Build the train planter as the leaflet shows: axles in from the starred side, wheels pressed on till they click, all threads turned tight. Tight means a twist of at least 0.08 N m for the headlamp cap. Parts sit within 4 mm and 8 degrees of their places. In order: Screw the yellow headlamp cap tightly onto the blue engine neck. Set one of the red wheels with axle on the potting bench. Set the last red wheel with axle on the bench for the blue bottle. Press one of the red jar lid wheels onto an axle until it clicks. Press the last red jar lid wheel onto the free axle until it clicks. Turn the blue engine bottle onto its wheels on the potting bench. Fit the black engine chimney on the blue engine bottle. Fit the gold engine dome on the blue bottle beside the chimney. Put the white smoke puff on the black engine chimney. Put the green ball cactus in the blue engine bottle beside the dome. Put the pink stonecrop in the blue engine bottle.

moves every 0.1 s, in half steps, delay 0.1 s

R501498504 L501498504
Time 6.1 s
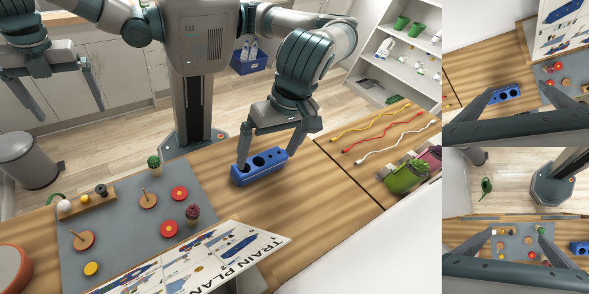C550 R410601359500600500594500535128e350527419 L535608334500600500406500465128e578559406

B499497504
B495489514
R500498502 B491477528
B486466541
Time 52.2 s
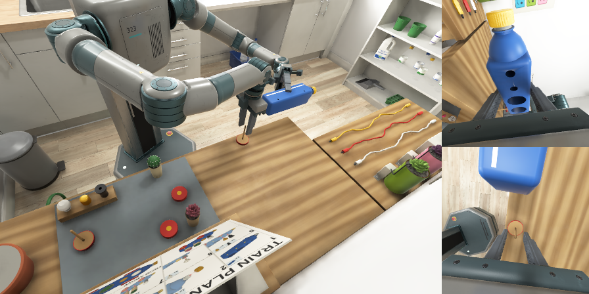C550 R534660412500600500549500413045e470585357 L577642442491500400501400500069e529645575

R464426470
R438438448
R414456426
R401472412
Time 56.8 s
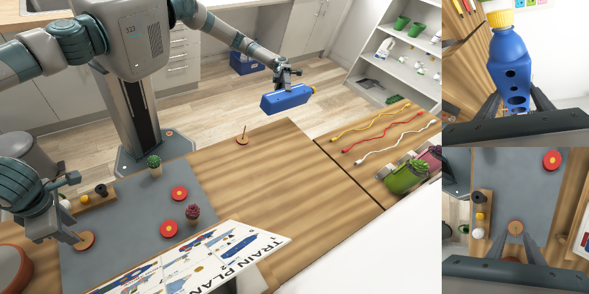C550 R410658301500600500549500413045e331588332 L577642442491500400501400500069e529645575

R498510502
R498504502
hold
hold
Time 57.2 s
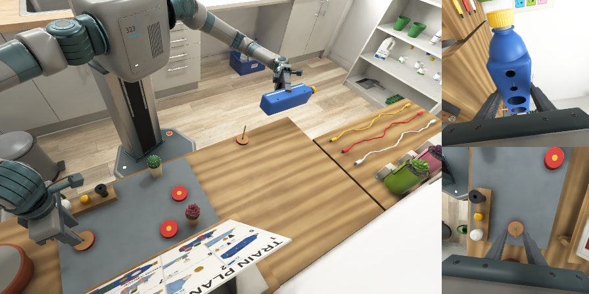C550 R410661301500600500549500413045e331588332 L577642442491500400501400500069e529645575

hold
R500498500500500500460
R500498500500500500460
R500498502500500500461
R498498502
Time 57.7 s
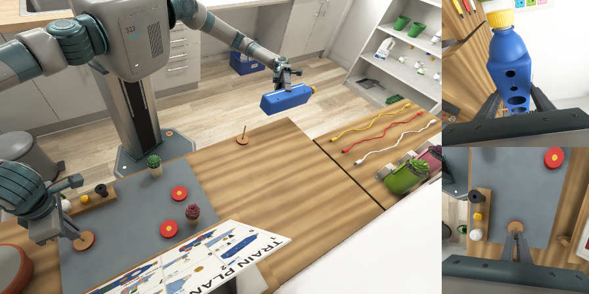C550 R410661301500600500549500413005e331588332 L577642442491500400501400500069e529645575

R498494502
R498476502
R501454504
R505422507
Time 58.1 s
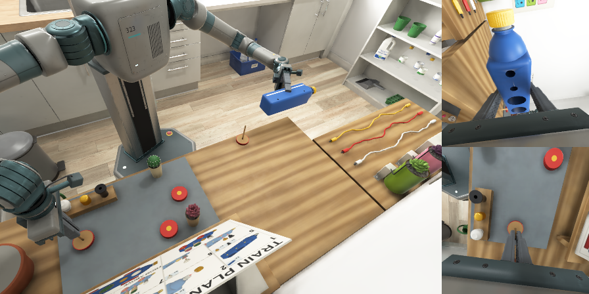C550 R410659301500600500549500413005e331588332 L577642442491500400501400500069e529645575

R513400516
R530386531
R545388547500500500500
R562402564
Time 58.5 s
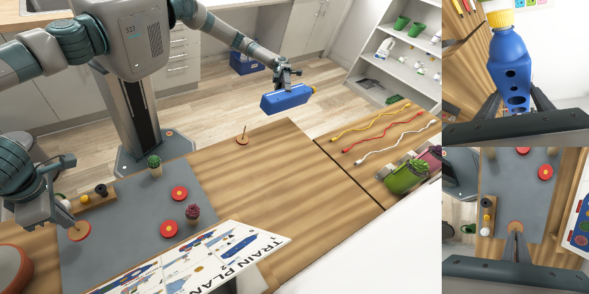C550 R413643304500600500549499413005e332586331 L577642442491500400501400500069e529645575

R575422578
R585446589
R592466595
R594484597
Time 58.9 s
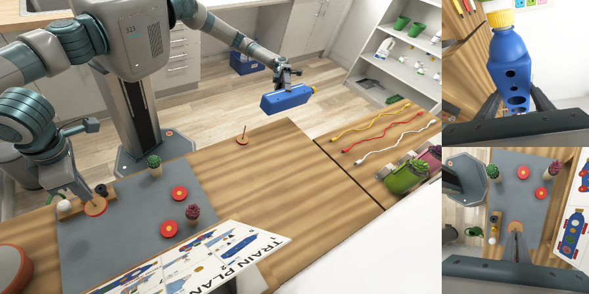C550 R426630317500600499549499413005e343584326 L577642442491500400501400500069e529645575

R595494599
R597500599
R597500601
R597502599
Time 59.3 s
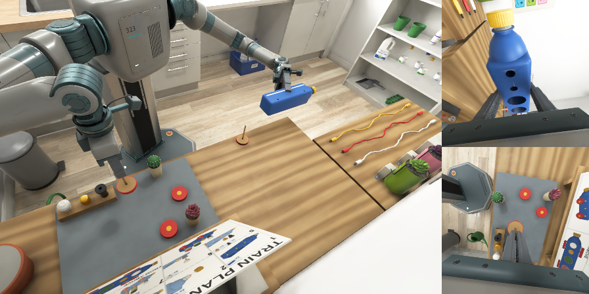C550 R443629334500600499549499413005e360583320 L577642442491500400501400500069e529645575

R595502601
R595502599
R595500599
R597500599
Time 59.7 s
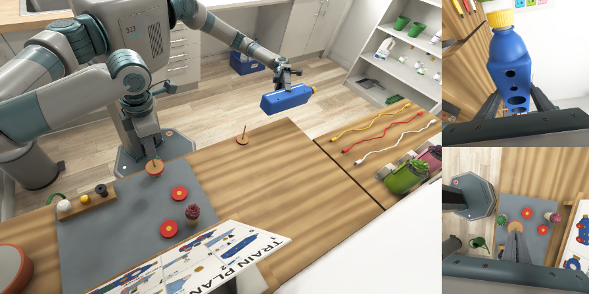C550 R460630351499600499549500413005e382582316 L577642442491500400501400500069e529645575

R597502599
R597502599
R595504599
R595510599
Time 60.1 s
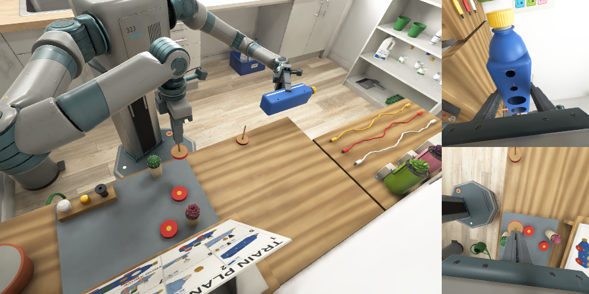C550 R477630367499600499549500413005e407581318 L577642442491500400501400500069e529645575

R592520595
R589536592
R584552587
R572576577
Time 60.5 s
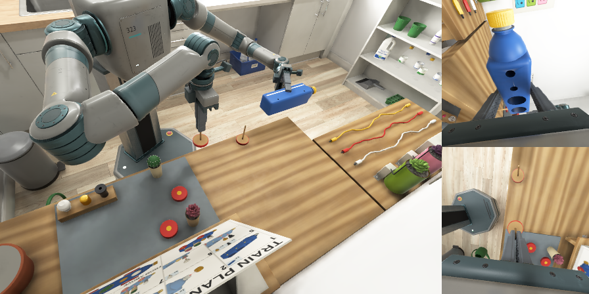C550 R493634384499600499549500413005e430582326 L577642442491500400501400500069e529645575

R560594563
R538600542
R523596524
R508576511
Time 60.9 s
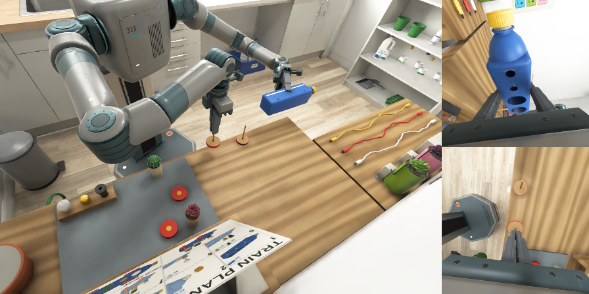C550 R503650394499600499549500413005e444591333 L577642442491500400501400500069e529645575

R501554504
R498532500
R498518500
hold
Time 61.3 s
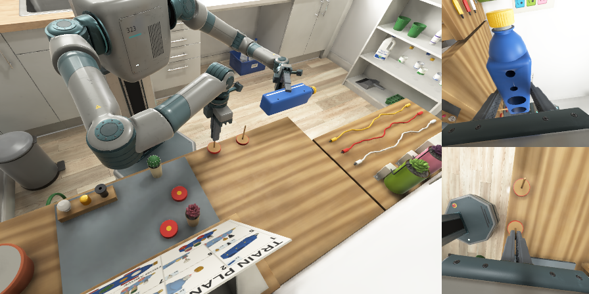C550 R504659395500600500549500413005e445598334 L577642442491500400501400500069e529645575

R498502498
hold
hold
R496504499
R496510501
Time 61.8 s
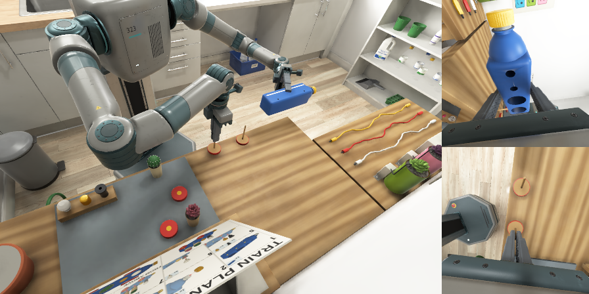C550 R504660395500600500549500413005e445599334 L577642442491500400501400500069e529645575

R496514501
R498514500
hold
R498506498
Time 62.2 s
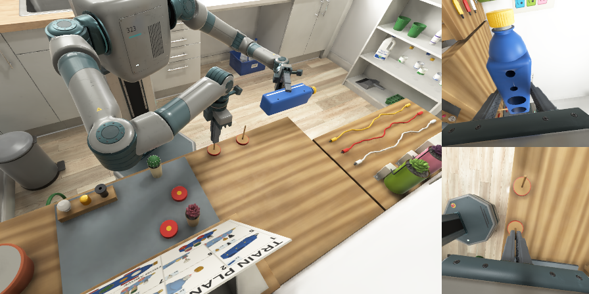C550 R504662395500600500549500413005e445600334 L577642442491500400501400500069e529645575

hold
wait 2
R498496500
hold
R498498502
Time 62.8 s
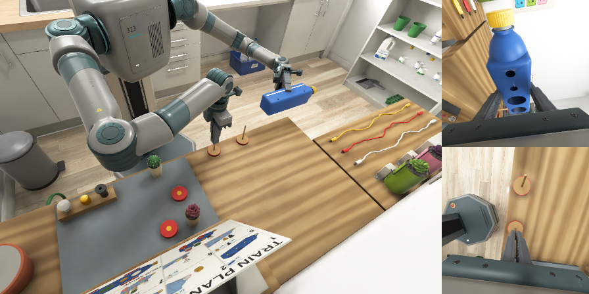C550 R504663395500600500549500413005e445601334 L577642442491500400501400500069e529645575

R498500502
hold
hold
R498500498
